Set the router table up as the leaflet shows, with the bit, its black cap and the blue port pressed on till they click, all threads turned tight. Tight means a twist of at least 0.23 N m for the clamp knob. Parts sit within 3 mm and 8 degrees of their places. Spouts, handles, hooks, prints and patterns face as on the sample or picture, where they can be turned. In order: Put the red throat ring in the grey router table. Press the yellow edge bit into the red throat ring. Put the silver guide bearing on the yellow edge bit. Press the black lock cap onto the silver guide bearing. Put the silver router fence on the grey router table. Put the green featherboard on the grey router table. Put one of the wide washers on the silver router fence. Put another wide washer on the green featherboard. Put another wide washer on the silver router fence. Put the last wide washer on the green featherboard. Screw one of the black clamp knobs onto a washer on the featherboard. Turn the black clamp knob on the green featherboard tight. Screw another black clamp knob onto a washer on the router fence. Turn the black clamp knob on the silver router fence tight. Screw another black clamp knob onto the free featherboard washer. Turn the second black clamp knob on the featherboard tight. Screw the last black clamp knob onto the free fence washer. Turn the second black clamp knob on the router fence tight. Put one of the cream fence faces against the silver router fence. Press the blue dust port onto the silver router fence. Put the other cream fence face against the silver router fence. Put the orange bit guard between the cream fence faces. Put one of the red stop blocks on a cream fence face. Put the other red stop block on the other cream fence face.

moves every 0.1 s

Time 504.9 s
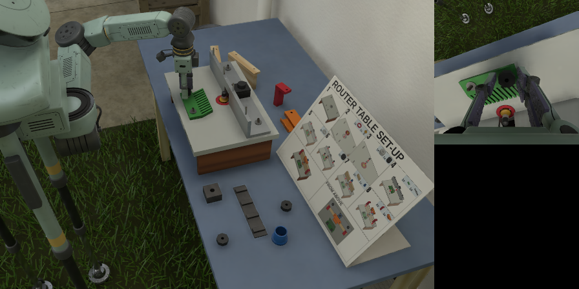C545 R474717534500600500496500600041e388680546

R500500501500454500500
R500500500500449500500
R500500499500449500500e495481494
R500500500500450500500
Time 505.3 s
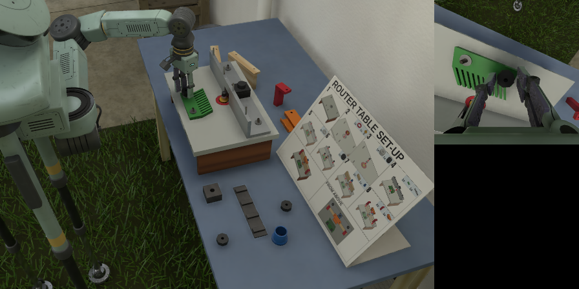C545 R474717534499600500429500570041e386673544

R500500500500450499500
R500500500500450499500e495479491
R500500500500448500500e497484493
R500500500500450500500e500495498
